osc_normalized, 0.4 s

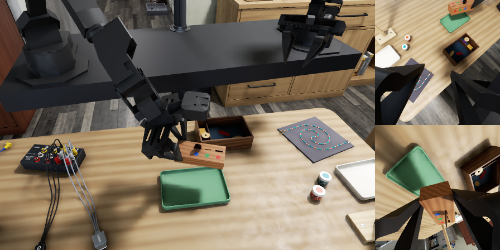R 474 -153 108, 5 44 -90, -89 42 16, 43. L 351 174 231, 35 -37 -86, -83 -54 -11, 45. Camera 840 -241 507, -73 20 -65, 25 97 1

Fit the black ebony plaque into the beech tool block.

[0.150, -0.098, -0.126, -0.085, -0.173, 0.379, -0.01, 0.004, 0.007, -0.001, 0.003, -0.003, 0.005, -0.36]
